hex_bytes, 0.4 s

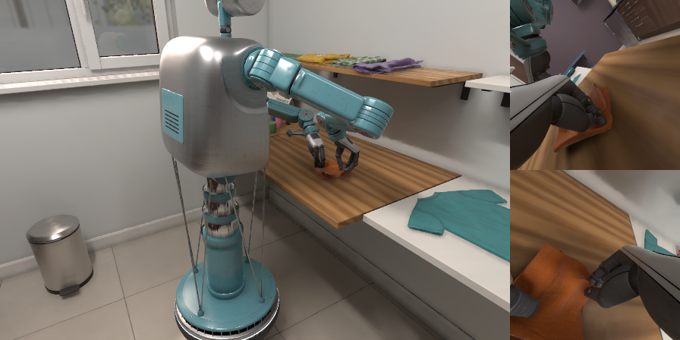R 329 509 1130, -15 99 4, 99 15 0, 0, tips 15 41 123, 20 55 125, 5 55 124. L 248 532 1209, 11 95 -29, -24 31 92, 0, tips 10 -52 120, 20 -39 121, 6 -56 128. Base. Camera 1328, -1 41 91, 100 2 0

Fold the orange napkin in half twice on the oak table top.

7EA82089185583B7B1FFF8008008008008008007FF7F27F7800800800800800800FFF800800800800800800800800800800800800
